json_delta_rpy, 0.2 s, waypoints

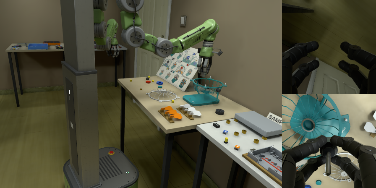R 540 -317 200, 0 0 -100, -94 -35 0, 5, tips 19 -10 145, 18 10 145, -18 9 145, -18 -10 145. L 346 519 156, 0 0 -100, -34 94 0, 35, tips 18 26 147, 18 -25 147, -18 -25 147, -18 25 147. Base. Camera -471 -1148 516, 52 77 -36, 84 -55 5

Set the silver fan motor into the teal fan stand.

{"right": {"position": {"x": 0.2, "y": 0.7, "z": 0.4}, "rotation": {"roll": -0.1, "pitch": 0.0, "yaw": 0.0}, "grip": 0.00, "thumb": {"thumb_x": -0.6, "thumb_y": 8.6, "thumb_z": -3.8}, "index": {"index_x": 1.0, "index_y": -13.0, "index_z": -6.0}, "middle": {"middle_x": 0.5, "middle_y": -11.3, "middle_z": -5.0}, "ring": {"ring_x": 1.0, "ring_y": 13.0, "ring_z": -6.0}}, "left": {"position": {"x": 0.4, "y": 0.7, "z": -0.5}, "grip": 0.28, "thumb": {"thumb_x": 0.0, "thumb_y": 0.1, "thumb_z": 0.0}, "index": {"index_x": 0.0, "index_y": -0.3, "index_z": 0.1}, "middle": {"middle_x": 0.0, "middle_y": -0.3, "middle_z": 0.1}, "ring": {"ring_x": 0.0, "ring_y": -0.3, "ring_z": 0.1}}, "base": {"forward": 10.8, "left": -10.2, "turn_left": 3.0}}
